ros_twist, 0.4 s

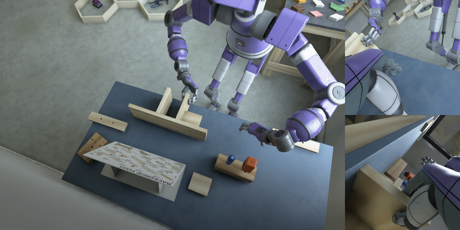R 427 -81 94, 97 26 0, -26 96 -13, 17, tips 16 30 124, 20 63 125, 5 61 125, -12 59 121. L 408 309 122, 0 0 -100, 27 96 0, 96, tips 15 12 123, 21 -106 124, 4 -107 125, -13 -107 121. Base. Camera 888 269 1194, -29 -30 -91, -59 80 -8

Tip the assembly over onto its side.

right_twist: {linear: {x: -0.001, y: 0.000, z: 0.000}, angular: {x: 0.00, y: 0.00, z: 0.00}}
right_gripper: {position: 0.042}
right_thumb: {thumb_x: 0.000, thumb_y: -0.036, thumb_z: 0.000}
right_index: {index_x: 0.003, index_y: 0.037, index_z: 0.000}
right_middle: {middle_x: 0.000, middle_y: 0.036, middle_z: 0.000}
right_ring: {ring_x: 0.000, ring_y: 0.035, ring_z: 0.000}
left_twist: {linear: {x: 0.000, y: 0.000, z: 0.000}, angular: {x: 0.00, y: 0.00, z: 0.00}}
left_gripper: {position: 0.096}
left_thumb: {thumb_x: 0.000, thumb_y: 0.000, thumb_z: 0.000}
left_index: {index_x: 0.000, index_y: 0.000, index_z: 0.000}
left_middle: {middle_x: 0.000, middle_y: 0.000, middle_z: 0.000}
left_ring: {ring_x: 0.000, ring_y: 0.000, ring_z: 0.000}
cmd_vel: {linear: {x: 0.000, y: 0.000}, angular: {z: 0.000}}
